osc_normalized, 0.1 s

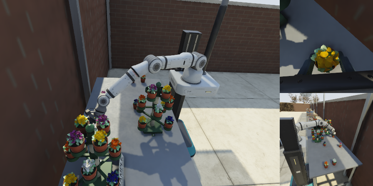R 443 -731 781, 39 -32 -86, -64 -77 0, 54. Base. Camera 1070 -534 1506, -83 10 -55, 8 99 7

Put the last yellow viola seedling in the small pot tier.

[-0.003, 0.004, 0.062, 0.000, 0.000, 0.000, 0.07, 0.000, 0.000, 0.000]
